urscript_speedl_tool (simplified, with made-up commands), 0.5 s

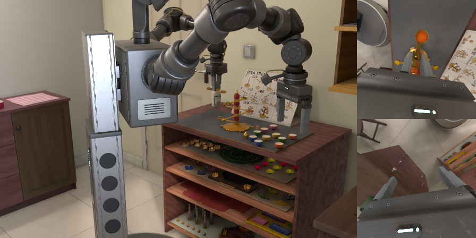R 328 348 1092, 0 100 0, -30 0 95, 110. L 183 418 1914, 0 100 0, 76 0 66, 21. Base. Camera 619, 0 29 96, 100 2 0

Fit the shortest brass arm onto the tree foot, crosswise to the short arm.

right: speedl(in_tool([0.000, 0.000, 0.000, 0.00, 0.00, 0.00]), a=5)
right: rq_move(0)
left: speedl(in_tool([-0.179, 0.045, -0.045, 0.01, -0.01, -0.11]), a=5)
left: rq_move(221)
set_base([0.000, 0.000, 0.000])
